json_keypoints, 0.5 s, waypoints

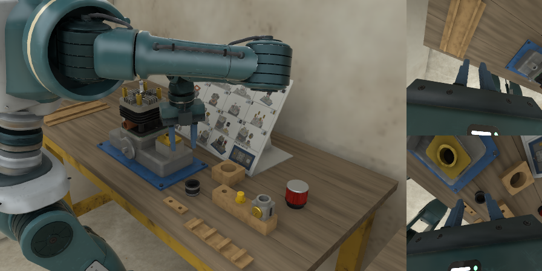R 330 -138 128, 0 0 -100, 88 -47 0, 45. L 315 471 262, 1 -1 -100, 23 -97 1, 22. Base. Camera -237 -821 619, 61 65 -46, 73 -69 0
{"right": {"points": [329.2, -137.9, 247.8, 301.1, -122.9, 127.6, 358.5, -153.2, 127.9]}, "left": {"points": [314.5, 471.9, 381.5, 319.8, 450.3, 261.8, 310.4, 490.9, 261.3]}, "base": [0.0, 0.0, 0.000]}

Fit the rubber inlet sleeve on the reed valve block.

{"right": {"points": [318.2, -183.8, 177.5, 288.2, -166.7, 57.4, 349.3, -201.0, 57.7]}, "left": {"points": [314.6, 472.0, 381.5, 319.9, 450.4, 261.7, 310.6, 491.0, 261.2]}}
